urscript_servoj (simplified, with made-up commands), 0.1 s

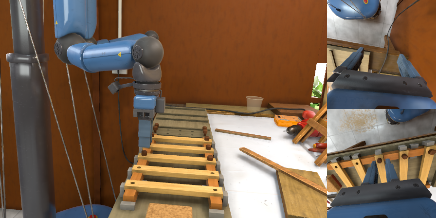R joints 47 -7 105 0 -98 -34, 293 -443 98, 0 0 -100, 22 98 0, 25. L joints 18 -9 114 0 -105 -30, 364 305 137, 0 -1 -100, 21 98 -1, 94. Torso joints 815. Base. Camera 241 -1128 349, 13 96 -24, 99 -13 4
right: servoj([0.8140, -0.1255, 1.8356, -0.0038, -1.7094, -0.5947])
right: rq_move(188)
left: servoj([0.3081, -0.1512, 1.9834, 0.0052, -1.8371, -0.5228])
left: rq_move(1)
set_torso([0.815])
set_base([0.000, 0.000, 0.0000])

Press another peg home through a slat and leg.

right: servoj([0.6992, -0.1810, 1.8976, -0.0032, -1.7195, -0.4812])
left: servoj([0.3089, -0.1510, 1.9828, 0.0056, -1.8367, -0.5236])
set_base([0.000, 0.000, 0.0001])
